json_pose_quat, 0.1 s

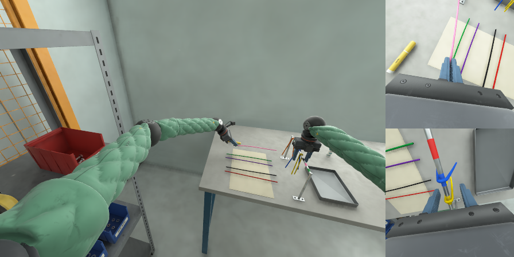R 996 -227 151, 0 0 -100, 14 -99 0, 48. L 1084 130 92, 24 -65 -72, -94 -34 -1, 4. Head 24 29. Camera 154 36 721, 79 36 -49, 41 -91 -1
{"right": {"position": [0.996, -0.227, 0.151], "rotation": [0.001, 0.997, 0.071, -0.003], "gripper": 0.048}, "left": {"position": [1.084, 0.130, 0.092], "rotation": [0.210, 0.759, -0.534, 0.309], "gripper": 0.004}, "head": [0.417, 0.505]}

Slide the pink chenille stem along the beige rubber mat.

{"right": {"position": [0.996, -0.226, 0.151], "rotation": [0.002, 0.997, 0.071, -0.002]}, "left": {"position": [1.049, 0.131, 0.096], "rotation": [0.232, 0.737, -0.549, 0.318], "gripper": 0.000}}
